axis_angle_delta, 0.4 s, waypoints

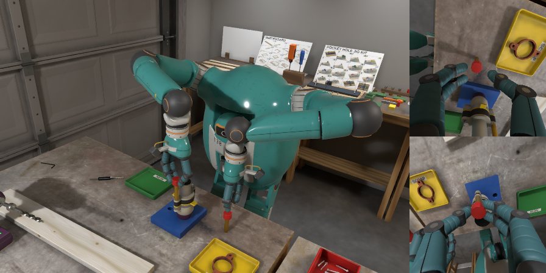R 493 29 185, -1 -1 -100, -23 -97 1, 16, tips 0 -18 145, 12 16 146, -12 16 146. L 412 167 119, 0 0 -100, 98 21 0, 34, tips 0 26 145, 12 -25 147, -12 -25 147. Base. Camera 1101 511 721, -75 -48 -45, -56 83 4

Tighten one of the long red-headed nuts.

right position: -0.1 0.0 0.4; rotation: 0.11 -0.02 -0.99 0.4; gripper: 3.4; thumb: 0.0 -1.0 0.0; index: 0.0 1.0 0.0; middle: 0.0 1.0 0.0
left position: 0.1 -0.7 -3.8; rotation: 0.37 0.69 -0.62 0.1; gripper: 3.0; thumb: 0.0 -0.2 0.0; index: 0.0 0.2 0.0; middle: 0.0 0.2 0.0
base: 0.0 0.0 0.0
